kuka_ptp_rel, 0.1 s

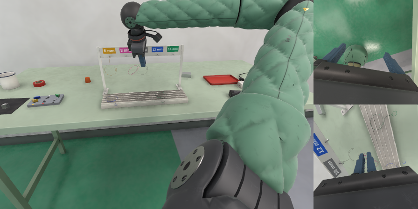R joints 31 118 -23 120 91 -89 -6, 492 -703 191, 9 -40 -91, -38 83 -40, 9. L joints 104 23 -85 103 105 -97 82, 677 -73 162, 0 0 -100, 0 -100 0, 110. Torso joints 465. Camera 100 -85 407, 39 -76 -52, -89 -46 0

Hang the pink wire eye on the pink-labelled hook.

R: PTP_REL {A1 -1.75, A2 -0.61, A3 2.40, A4 0.29, A5 -2.57, A6 0.71, A7 -9.95}
R: GRIP(6.5)
